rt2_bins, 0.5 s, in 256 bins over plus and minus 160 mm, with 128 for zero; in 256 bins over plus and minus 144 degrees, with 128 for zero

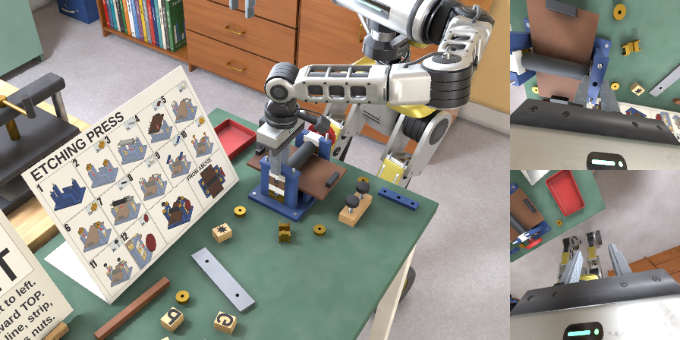R 323 -209 1141, 0 1 -100, -1 -100 -1, 48. L 491 112 959, 0 0 -100, 97 25 0, 21. Base. Camera 1111 743 1761, -48 -55 -68, -75 66 0

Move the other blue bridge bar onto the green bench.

0 128 128 128 128 128 128 143 136 139 153 128 128 130 254 128 128 128
